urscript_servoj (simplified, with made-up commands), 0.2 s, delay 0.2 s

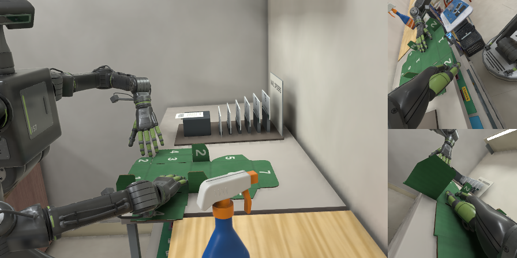R joints 39 49 -50 92 116 -50 -68, 470 -125 780, 9 45 -89, 21 86 46, 32, tips 66 90 85, 32 132 108, 6 141 114, -21 133 109, -47 111 95. L joints 77 71 -82 123 94 -64 -33, 368 231 845, 6 20 -98, -17 97 19, 21, tips 69 -87 87, 30 -119 116, 5 -127 123, -19 -120 117, -43 -101 102. Torso joints 329. Base. Camera 606 -1010 1272, -4 96 -29, 100 3 -7
right: servoj([0.6793, 0.8483, -0.8752, 1.5988, 2.0327, -0.8645, -1.1822])
right: rq_move(171)
right: set_thumb([0.066, 0.090, 0.085])
right: set_index([0.032, 0.132, 0.108])
right: set_middle([0.006, 0.141, 0.114])
right: set_ring([-0.021, 0.133, 0.109])
right: set_little([-0.047, 0.111, 0.095])
left: servoj([1.3437, 1.2410, -1.4231, 2.1503, 1.6372, -1.1166, -0.5746])
left: rq_move(201)
left: set_thumb([0.069, -0.087, 0.087])
left: set_index([0.030, -0.119, 0.116])
left: set_middle([0.005, -0.127, 0.123])
left: set_ring([-0.019, -0.120, 0.117])
left: set_little([-0.043, -0.101, 0.102])
set_torso([0.329])
set_base([0.000, 0.000, 0.0000])

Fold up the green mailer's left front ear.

right: servoj([0.6889, 0.8470, -0.9110, 1.5975, 1.9718, -0.8481, -1.1537])
right: set_thumb([0.062, 0.085, 0.093])
right: set_index([0.033, 0.131, 0.109])
right: set_middle([0.005, 0.132, 0.121])
right: set_ring([-0.020, 0.127, 0.113])
right: set_little([-0.047, 0.112, 0.095])
left: servoj([1.3451, 1.2280, -1.4223, 2.1522, 1.6306, -1.1211, -0.5575])
left: rq_move(200)
left: set_index([0.031, -0.119, 0.115])
left: set_middle([0.005, -0.128, 0.122])
left: set_ring([-0.020, -0.120, 0.117])
left: set_little([-0.043, -0.101, 0.101])
set_base([0.000, 0.000, -0.0003])
